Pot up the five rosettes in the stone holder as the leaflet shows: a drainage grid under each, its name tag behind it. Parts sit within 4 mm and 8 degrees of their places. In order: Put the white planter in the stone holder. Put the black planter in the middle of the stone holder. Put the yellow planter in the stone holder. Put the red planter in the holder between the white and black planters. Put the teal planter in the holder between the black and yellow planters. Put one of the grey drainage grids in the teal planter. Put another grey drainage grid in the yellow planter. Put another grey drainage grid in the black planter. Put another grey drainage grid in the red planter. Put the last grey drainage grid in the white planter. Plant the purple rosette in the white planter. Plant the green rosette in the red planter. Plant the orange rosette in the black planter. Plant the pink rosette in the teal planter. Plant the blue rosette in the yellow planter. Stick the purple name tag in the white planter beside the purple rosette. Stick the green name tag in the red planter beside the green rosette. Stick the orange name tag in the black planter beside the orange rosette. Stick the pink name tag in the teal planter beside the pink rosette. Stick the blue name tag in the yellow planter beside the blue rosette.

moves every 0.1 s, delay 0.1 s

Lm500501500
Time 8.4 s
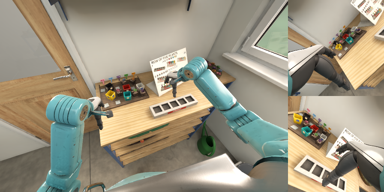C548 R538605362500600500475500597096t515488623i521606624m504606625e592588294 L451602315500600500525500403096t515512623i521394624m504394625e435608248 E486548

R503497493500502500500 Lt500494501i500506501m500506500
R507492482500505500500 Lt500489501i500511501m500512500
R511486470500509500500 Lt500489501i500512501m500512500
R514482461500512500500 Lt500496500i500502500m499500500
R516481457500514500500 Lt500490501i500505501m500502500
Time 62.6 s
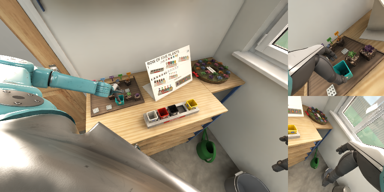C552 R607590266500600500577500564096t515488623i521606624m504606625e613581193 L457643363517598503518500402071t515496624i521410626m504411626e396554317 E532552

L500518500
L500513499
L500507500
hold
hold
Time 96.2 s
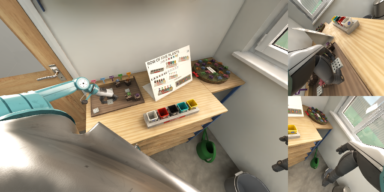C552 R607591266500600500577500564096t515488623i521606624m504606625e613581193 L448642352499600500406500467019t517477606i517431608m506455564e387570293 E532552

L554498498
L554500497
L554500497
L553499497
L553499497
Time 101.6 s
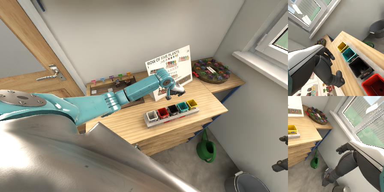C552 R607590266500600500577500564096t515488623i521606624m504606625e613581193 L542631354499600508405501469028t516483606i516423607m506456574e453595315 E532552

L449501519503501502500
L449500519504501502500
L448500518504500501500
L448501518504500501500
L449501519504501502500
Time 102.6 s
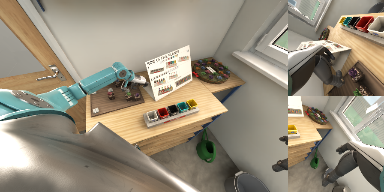C552 R607590266500600500577500564096t515488623i521606624m504606625e613581193 L487631374494597523404500472028t516483606i516423607m506456574e410582313 E532552

L449501519505501501500
L449501518505501502500
L449500519504501502500
L448500519504501502500
L448500519504500501500
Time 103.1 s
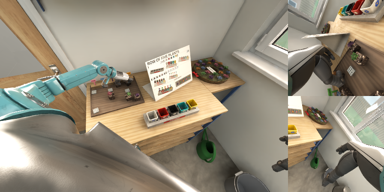C552 R607590266500600500577500564096t515488623i521606624m504606625e613581193 L459631385492595531404500474028t516483606i516423607m506456574e397570309 E532552

L449502518504500501500
L449505518504501502500
L455515516503501502500
L466530513503500502500
L480536508503500501500
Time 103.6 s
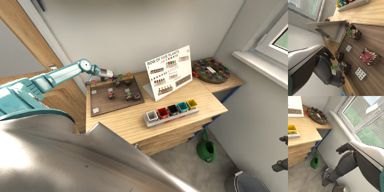C552 R607590266500600500577500564096t515488623i521606624m504606625e613581193 L434635394491592537403500475028t516483606i516423607m506456574e397572307 E532552

L492533503
L499523500501500501500
L501512499
L500504500
hold
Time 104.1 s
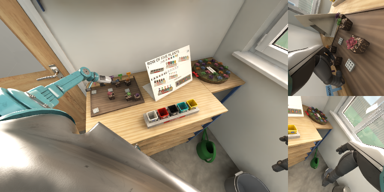C552 R607590266500600500577500564096t515488623i521606624m504606625e613581193 L430648395490591539403500475028t516483606i516423607m506456574e402579307 E532552

L500501500
hold
hold
hold
L501512499
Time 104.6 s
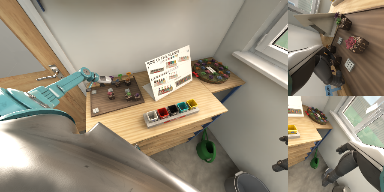C552 R607590266500600500577500564096t515488623i521606624m504606625e613581193 L430648395490591539403500475028t516483606i516423607m506456574e402579307 E532552

L501525499
L501531499
L501529500
L500522500
L500513500
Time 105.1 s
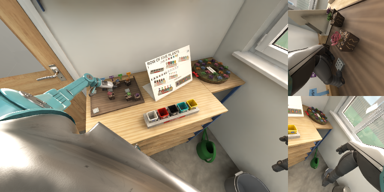C552 R607591266500600500577500564096t515488623i521606624m504606625e613581193 L430662395490591539403500475028t516483606i516423607m506456574e411586309 E532552

L500506500
hold
hold
hold
Lt501495500i500504501
hold
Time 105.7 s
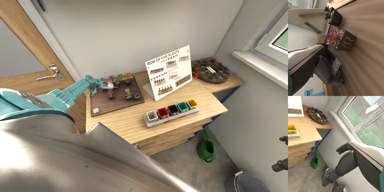C552 R607591266500600500577500564096t515488623i521606624m504606625e613581194 L430662395490591540403500475027t516482606i516424607m506456574e412586310 E532552

Li500505501
Li501505500
Lt500499500
Lt500499500i500505500
Lt500499500i500504501
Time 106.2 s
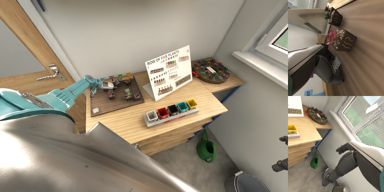C552 R607591266500600500577500564096t515488623i521606624m504606625e613581194 L431662395490591540403501475020t516477606i517429607m506456574e412587310 E532552

Lt500501500i500501500
Lt500498499i500502499m500500498
Lm500500497
Lt501496500m500500497
Lt501497500i500503500m500500497
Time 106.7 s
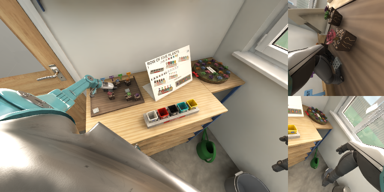C552 R607591266500600500577500564096t515488623i521606624m504606625e613581194 L430663395490591540403500475019t516477606i517430606m506456571e412587310 E532552

Lm500500497
Lm500500497
hold
L499500499m500500497
L499496499
L500490500
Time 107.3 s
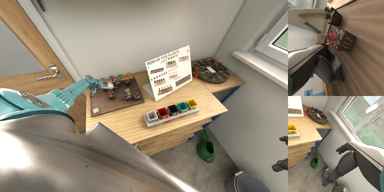C552 R607591266500600500577500564096t515488623i521606624m504606625e613581193 L430662395490591539403500475019t517477606i517430607m506456566e411586309 E532552

L500485500t500498499i500502500
L501476499m500500501
L502464499
L512460495m500500502
L527464488
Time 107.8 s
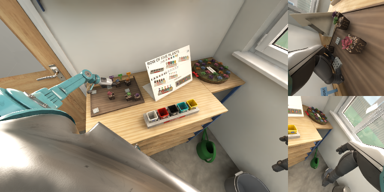C552 R607590266500600500577500564096t515488623i521606624m504606625e613581193 L432647394489591540403500474019t517477606i517430607m506456567e401579306 E532552

L540476481
L547488478
L550497477
L550500477
L551500477
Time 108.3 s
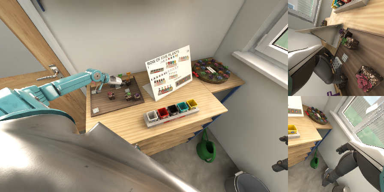C552 R607590266500600500577500564096t515488623i521606624m504606625e613581193 L456641383489591540403499475019t517477606i517430607m506456567e397576305 E532552

L551499477
L551500477
L551500478
L551500480
L552500481
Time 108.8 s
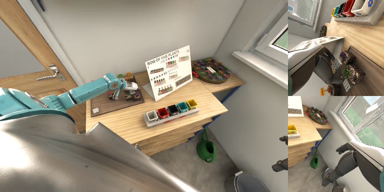C552 R607590266500600500577500564096t515488623i521606624m504606625e613581193 L484641371489591539403500474019t517477606i517430607m506456567e410590303 E532552

L552500482
L553500483
L553500485
L553500486
L554499487
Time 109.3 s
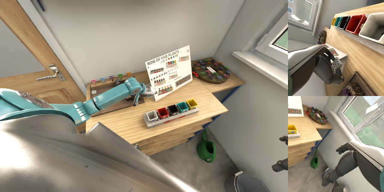C552 R607590266500600500577500564096t515488623i521606624m504606625e613581193 L512641362489591539403500474019t517477606i517430607m506456567e432601304 E532552

L554499488
L554500490
L554500491
L555500492500499499500e549496502
L555500492e547490505
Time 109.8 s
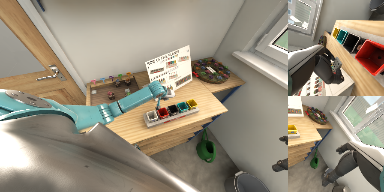C552 R607590266500600500577500564096t515488623i521606624m504606625e613581193 L541641357489591539404500474019t517477606i517430607m506456567e458602304 E532552

L555499493i501503499e548487504
L555499494t500497500i501504499m500500499
L555500493m500500498
L555501492t500497499i500504499e550471501
L546502494t500496499m500499498e543467505
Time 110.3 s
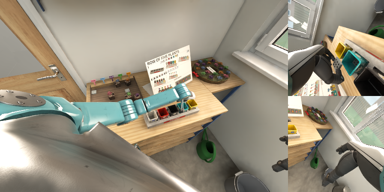C552 R607590266500600500577500564096t515488623i521606624m504606625e613581194 L571641353489591539404500474019t517477607i517431607m506456566e485592305 E532552

L532504497e533472503
L519505499e522481500
L509503499e511490502
L504501500
Lt500498499i500502500m500501501
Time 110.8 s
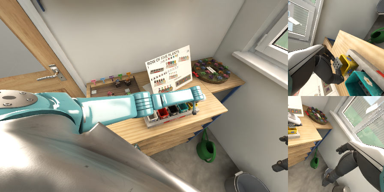C552 R607590266500600500577500564096t515488623i521606624m504606625e613581193 L581642352489591539404500473019t516477607i517431607m506455565e496582306 E532552

Lm500501502
Lm500501502
Lm500500502
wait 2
L499505500500499500500
L499509500
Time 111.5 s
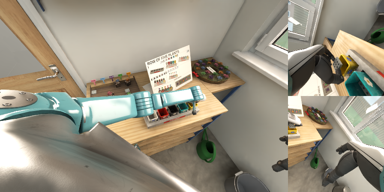C552 R607590266500600500577500564096t515488623i521606624m504606625e613581193 L581642352490591539404500473019t516477607i517430608m506456567e496582305 E532552

L500509500500499500500e505495500
L500506500e504495502
Le502498502
hold
L500500500
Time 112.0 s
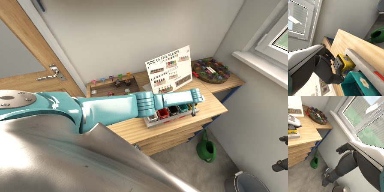C552 R607591266500600500577500564096t515488623i521606624m504606625e613581193 L581646352489591539404500472019t516477607i517430608m506456568e497581306 E532552

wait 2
Lt500499500i500501500
Lt500501500i500499500
Lt500502500
Lt500502500i500498500
Lt500503500i500497500
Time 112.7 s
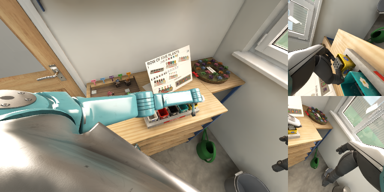C552 R607591266500600500577500564096t515488623i521606624m504606625e613581193 L581646352489591539404500472021t516478607i517429608m506456568e497581306 E532552

Lt499506500i499494500m500500501
Lt499504500i499494499m500500504
Lt500502500i499495500m500500505
Lm500500504
L500498500i500499500m500500503
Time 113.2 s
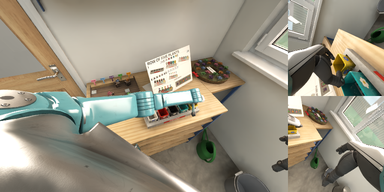C552 R607591266500600500577500564096t515488623i521606624m504606625e613581193 L581646352489591539404500472029t516483607i516422608m506456572e497581306 E532552

L500485500500499500500i500501500
L498472500499498501500
L485466500498494500500e477506518
L469468499498490500500e465512520
L455480498498488500500
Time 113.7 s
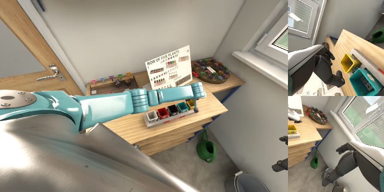C552 R607591266500600500577500564096t515488623i521606624m504606625e613581193 L574633352486592536407500464029t516483607i516423608m506456574e487584312 E532552

L448491498498486500500
L445498498497485500500
L445500499497485500500
L445501499497484500500
L445501498497484500500
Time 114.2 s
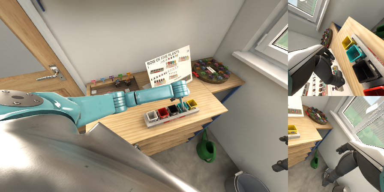C552 R607590266500600500577500564096t515488623i521606624m504606625e613581193 L546630351479594528419499441029t516483607i516423608m506456574e464593314 E532552

L444501498497483499500
L444501499497482499500e460507497
L444501499497482499500e461504496
L445500499497482499500e461503493
L445500498498482499500e461501491
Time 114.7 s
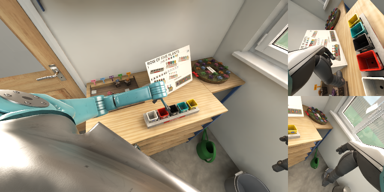C552 R607590266500600500577500564096t515488623i521606624m504606625e613581193 L516630349475596515441498419029t516483607i516423608m506456574e442597312 E532552

L444501498498482499500
L444501499498482499500
L444501499497481498500
L444501498498481498500
L444501498498482498500
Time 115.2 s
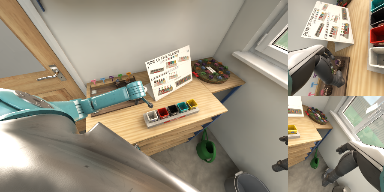C552 R607591266500600500577500564096t515488623i521606624m504606625e613581193 L486630348476597503471496404029t516483607i516423608m506456574e420595305 E532552

L445500498498482498500
L445500498499482498500e459480486
L444500499499483498500
L444500499499483498500
L444500498499483498500
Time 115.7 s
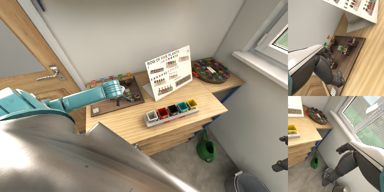C552 R607591266500600500577500564096t515488623i521606624m504606625e613581193 L457630347482598494502494400029t516483607i516423608m506456574e398584297 E532552

L444500497500483498500
L445500497500484498500
L445501498500485498500
L444503498500485498500
L446509498500486498500
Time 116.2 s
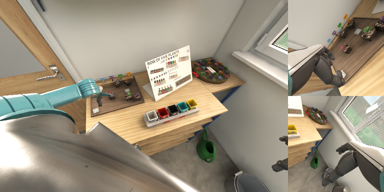C552 R607591266500600500577500564096t515488623i521606624m504606625e613581193 L428631345490599489531493405029t516483607i516423608m506456574e384572280 E532552

L457523498501487499500
L470535498501488499500
L485535499500491500500
L496528500500495500500
L500517500e504507502
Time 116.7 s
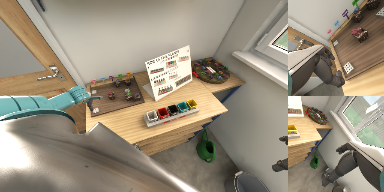C552 R607591266500600500577500564096t515488623i521606624m504606625e613581193 L414646345494599488547492412029t516483607i516423608m506456574e385577272 E532552

L500508500e501502502
Le500500501
hold
hold
L501513501501499500500
L501525501
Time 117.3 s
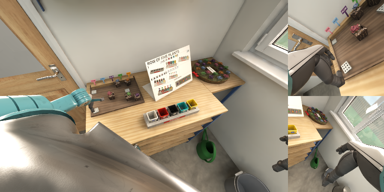C552 R607590266500600500577500564096t515488623i521606624m504606625e613581194 L414648345494599488548493412029t516483607i516423608m506456574e386579272 E532552

L500530501
L500528500
L500521500
L500513500
L500506500
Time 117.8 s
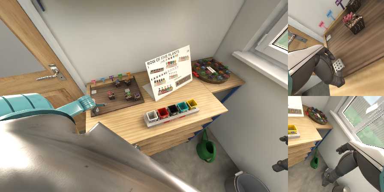C552 R607590266500600500577500564096t515488623i521606624m504606625e613581194 L414661345494599489548493413029t516483607i516423608m506456574e391585272 E532552

hold
L500502499500500499500
hold
hold
hold
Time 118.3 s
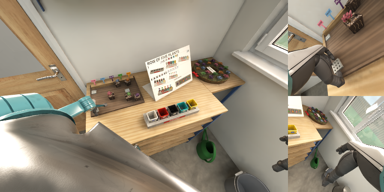C552 R607590266500600500577500564096t515488623i521606624m504606625e613581194 L414662345495599489548493413029t516483607i516423607m506456574e391585272 E532552

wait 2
Lt501499500i500501500
Lt501495500i500505500
hold
Lt501496500i501505500
Li500505501
hold
